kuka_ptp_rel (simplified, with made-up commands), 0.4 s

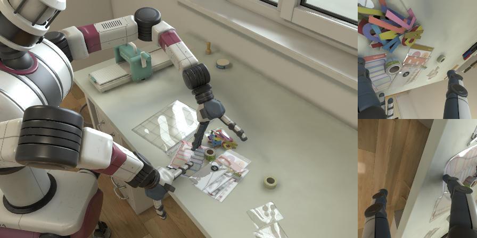R joints 147 14 29 116 -140 -14 70, 606 -50 -7, 31 38 -87, 29 83 47, 126, tips 0 -76 145, 23 62 150, 0 74 147, -23 103 129. L joints 119 44 76 97 84 39 42, 744 124 63, 44 -46 -77, 84 -10 53, 126, tips 0 76 145, 23 -102 129, 0 -101 130, -23 -101 130. Torso joints 72. Camera 760 -662 835, -15 74 -65, 98 17 -3

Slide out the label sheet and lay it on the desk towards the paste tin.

R: PTP_REL {A1 -1.52, A2 -0.03, A3 -0.67, A4 -1.80, A5 -0.85, A6 1.96, A7 -1.96}
R: SET_index({index_x 0.0, index_y 9.5, index_z -2.2})
L: PTP_REL {A1 -0.05, A2 -0.03, A3 0.01, A4 -0.10, A5 0.09, A6 -0.03, A7 -0.12}
